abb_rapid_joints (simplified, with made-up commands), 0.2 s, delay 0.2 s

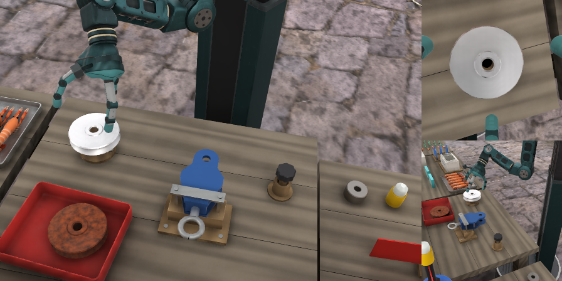R joints 16 -5 124 46 -97 93, 417 3 136, 37 0 -93, -19 -98 -8, 136, tips 0 -76 153, 66 38 152, -66 38 152. Torso joints 761. Base. Camera 806 655 823, -54 -42 -73, -67 74 6
MoveAbsJ [15.5,-5.5,123.7,46.2,-97.0,93.3], v10, fine, tool0;
g_MoveTo 135.7;
Set_thumb [0.0,-76.1,152.6];
Set_index [65.9,38.1,152.4];
Set_middle [-66.0,38.1,152.3];
Set_torso [760.9];
Set_base [0.0,0.0,0.0];

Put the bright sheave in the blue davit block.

MoveAbsJ [11.4,6.6,104.4,41.9,-104.6,103.1], v400, fine, tool0;
g_MoveTo 135.9;
Set_thumb [0.0,-76.3,152.6];
Set_index [66.2,38.0,152.4];
Set_middle [-66.2,38.1,152.3];
Set_base [-0.1,0.0,0.0];
